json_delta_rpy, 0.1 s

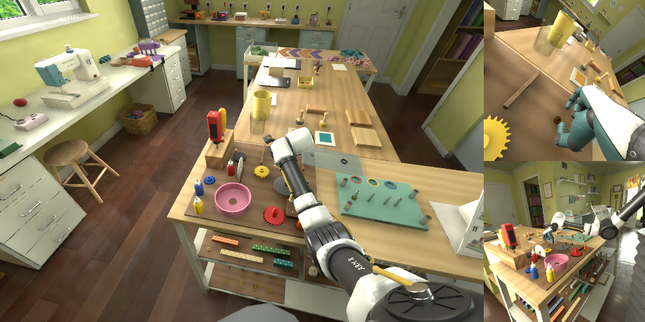R 586 -459 31, 6 -4 -100, 82 -57 7, 16, tips 17 25 106, 17 69 107, 7 43 74, -10 40 66, -22 39 60. Base. Head -23 42. Camera 76 -37 617, 67 -28 -69, -39 -92 0

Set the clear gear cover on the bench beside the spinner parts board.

{"arm": {"position": {"x": -0.4, "y": -0.1, "z": -5.1}}}
